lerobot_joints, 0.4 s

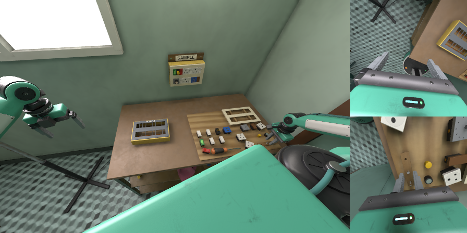R joints 80 110 -120 94 92 -51 -92, 220 -737 53, 0 1 -100, 96 -27 0, 25. L joints 64 46 -52 104 76 -112 49, 579 276 295, 0 0 -100, 0 -100 0, 110. Torso joints 706. Base. Head -24 49. Camera 125 -34 714, 60 -27 -75, -41 -91 0
{"right_j1.pos": 80.3, "right_j2.pos": 110.0, "right_j3.pos": -119.9, "right_j4.pos": 93.8, "right_j5.pos": 91.8, "right_j6.pos": -50.6, "right_j7.pos": -92.2, "right_grip.pos": 23, "left_j1.pos": 64.1, "left_j2.pos": 45.8, "left_j3.pos": -51.7, "left_j4.pos": 103.6, "left_j5.pos": 76.1, "left_j6.pos": -112.0, "left_j7.pos": 49.1, "left_grip.pos": 100, "t1.pos": 705.8, "forward.pos": 0.0, "left.pos": 0.0, "turn_left.pos": 0.0, "pan.pos": -24.1, "tilt.pos": 48.6}

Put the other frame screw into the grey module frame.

{"right_j1.pos": 80.0, "right_j2.pos": 108.1, "right_j3.pos": -123.0, "right_j4.pos": 92.3, "right_j5.pos": 92.7, "right_j6.pos": -47.2, "right_j7.pos": -92.3, "right_grip.pos": 23, "left_j1.pos": 64.1, "left_j2.pos": 45.8, "left_j3.pos": -51.7, "left_j4.pos": 103.7, "left_j5.pos": 76.1, "left_j6.pos": -112.0, "left_j7.pos": 49.1, "left_grip.pos": 100, "t1.pos": 705.8, "forward.pos": 0.0, "left.pos": 0.0, "turn_left.pos": 0.0, "pan.pos": -24.0, "tilt.pos": 48.7}
